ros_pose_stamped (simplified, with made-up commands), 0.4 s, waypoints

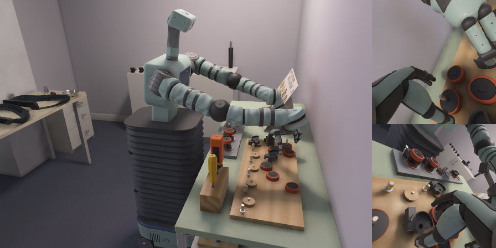R 580 -231 75, 0 0 -100, -54 84 0, 65, tips 12 0 105, 20 78 105, 5 78 105. L 638 -117 74, 0 0 -100, -86 51 0, 74, tips 13 4 105, 20 -83 106, 6 -83 106. Base. Camera 542 -1339 661, -29 87 -40, 96 29 -5
right_pose: {position: {x: 0.5803, y: -0.2314, z: 0.0746}, orientation: {x: 0.281, y: -0.960, z: -0.002, w: 0.001}}
right_gripper: {position: 0.0655}
right_thumb: {thumb_x: 0.0123, thumb_y: 0.0000, thumb_z: 0.1046}
right_index: {index_x: 0.0205, index_y: 0.0779, index_z: 0.1054}
right_middle: {middle_x: 0.0053, middle_y: 0.0783, middle_z: 0.1054}
left_pose: {position: {x: 0.6383, y: -0.1173, z: 0.0744}, orientation: {x: -0.497, y: 0.867, z: -0.001, w: 0.001}}
left_gripper: {position: 0.0742}
left_thumb: {thumb_x: 0.0126, thumb_y: 0.0040, thumb_z: 0.1046}
left_index: {index_x: 0.0201, index_y: -0.0831, index_z: 0.1057}
left_middle: {middle_x: 0.0057, middle_y: -0.0825, middle_z: 0.1056}
base: {forward: 0.0000, left: 0.0000, turn_left: 0.000}

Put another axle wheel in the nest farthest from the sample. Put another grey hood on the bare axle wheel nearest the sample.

right_pose: {position: {x: 0.5812, y: -0.2303, z: 0.0431}, orientation: {x: 0.281, y: -0.960, z: -0.003, w: -0.002}}
right_gripper: {position: 0.0341}
right_thumb: {thumb_x: 0.0124, thumb_y: 0.0156, thumb_z: 0.1047}
right_index: {index_x: 0.0205, index_y: 0.0595, index_z: 0.1054}
right_middle: {middle_x: 0.0053, middle_y: 0.0602, middle_z: 0.1055}
left_pose: {position: {x: 0.6385, y: -0.1172, z: 0.0363}, orientation: {x: -0.500, y: 0.866, z: 0.000, w: 0.000}}
left_gripper: {position: 0.0438}
left_thumb: {thumb_x: 0.0127, thumb_y: -0.0119, thumb_z: 0.1048}
left_index: {index_x: 0.0201, index_y: -0.0669, index_z: 0.1059}
left_middle: {middle_x: 0.0057, middle_y: -0.0645, middle_z: 0.1056}
base: {forward: 0.0000, left: -0.0001, turn_left: 0.000}
